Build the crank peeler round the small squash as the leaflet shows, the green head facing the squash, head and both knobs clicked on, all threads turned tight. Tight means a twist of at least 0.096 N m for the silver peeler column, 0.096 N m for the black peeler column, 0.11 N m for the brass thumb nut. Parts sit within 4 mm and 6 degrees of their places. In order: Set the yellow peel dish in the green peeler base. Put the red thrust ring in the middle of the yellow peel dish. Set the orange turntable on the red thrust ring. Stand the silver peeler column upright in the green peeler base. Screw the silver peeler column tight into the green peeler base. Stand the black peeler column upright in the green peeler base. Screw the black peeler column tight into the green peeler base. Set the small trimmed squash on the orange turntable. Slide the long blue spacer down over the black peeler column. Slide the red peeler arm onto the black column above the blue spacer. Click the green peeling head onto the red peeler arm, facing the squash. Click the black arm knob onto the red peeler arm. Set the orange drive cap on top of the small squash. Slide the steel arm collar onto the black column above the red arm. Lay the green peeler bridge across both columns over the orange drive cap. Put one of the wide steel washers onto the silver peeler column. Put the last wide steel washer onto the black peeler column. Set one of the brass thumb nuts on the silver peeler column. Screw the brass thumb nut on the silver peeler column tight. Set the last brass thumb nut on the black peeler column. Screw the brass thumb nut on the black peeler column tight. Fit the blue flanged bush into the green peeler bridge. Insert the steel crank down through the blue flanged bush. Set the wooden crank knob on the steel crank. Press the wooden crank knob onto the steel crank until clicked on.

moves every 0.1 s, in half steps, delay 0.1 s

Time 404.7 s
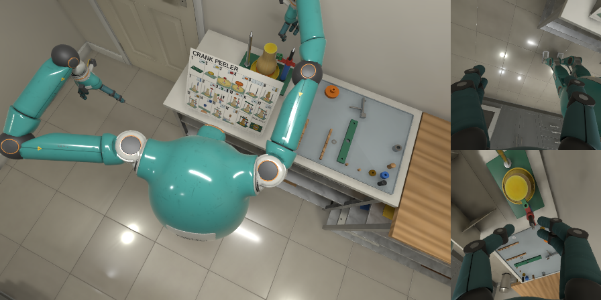C573 R562707437504600502572496569037t500473645i512527647m488527646e563671364 L379716368500600499599499485126t500575645i512426647m488426647e343678306

B496484499
hold
hold
hold
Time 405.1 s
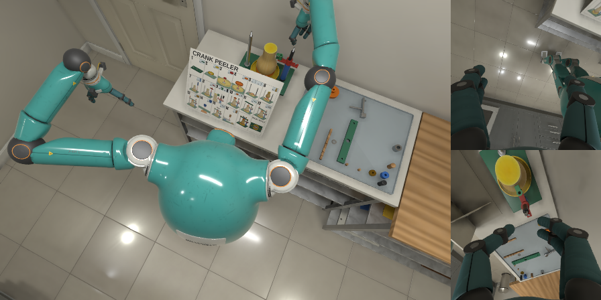C573 R570707434504600502572496569037t500473645i512527647m488527646e570671361 L387715365500600500599500485126t500575645i512426647m488426647e349678304

hold
hold
hold
hold
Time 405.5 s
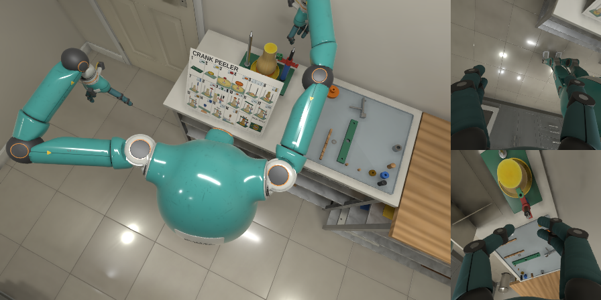C573 R569707434504600502572496569037t500473645i512527647m488527646e569671361 L386716365500600500599500485126t500575645i512426647m488426647e349678304

hold
hold
hold
R510504490500504500500
